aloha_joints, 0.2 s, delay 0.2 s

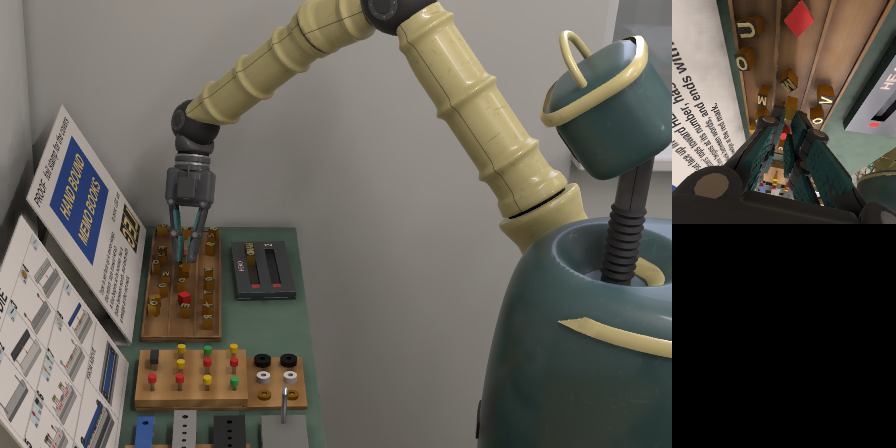R joints 143 13 -16 93 27 -64 47, 746 -371 75, -6 47 -88, -99 -13 0, 11. Torso joints 443. Base. Camera 214 1326 997, 14 -89 -43, -98 -18 5
[2.501, 0.231, -0.272, 1.628, 0.463, -1.120, 0.827, 0.10, 0.443, 0.000, 0.000, 0.000]

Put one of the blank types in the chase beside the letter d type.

[2.584, 0.244, -0.406, 1.762, 0.663, -0.912, 1.077, 0.00, 0.443, 0.000, 0.000, 0.000]
